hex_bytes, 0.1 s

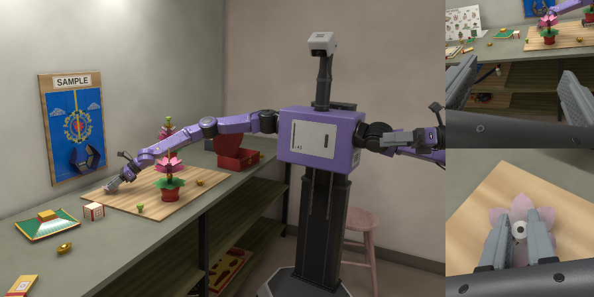R -506 603 1468, -76 61 -20, -25 0 97, 20. L 488 246 984, -94 15 31, 34 35 87, 94. Camera 1446, 0 27 96, 100 -2 0

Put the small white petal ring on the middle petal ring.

81D7FD7EB80F8007F6D06800800800800800800000
